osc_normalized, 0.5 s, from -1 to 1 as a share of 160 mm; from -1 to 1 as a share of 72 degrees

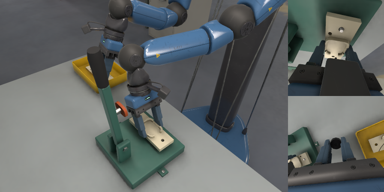R 598 -200 133, 44 1 -90, -35 -92 -19, 27. L 616 47 63, 4 37 -93, -99 11 1, 55. Base. Camera 953 349 590, -53 -53 -66, -70 71 1

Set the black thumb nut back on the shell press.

[0.000, 0.000, 0.000, 0.000, 0.000, 0.000, 0.49, -0.002, -0.002, -0.085, -0.004, -0.004, 0.001, -0.54, 0.000, 0.000, 0.000]
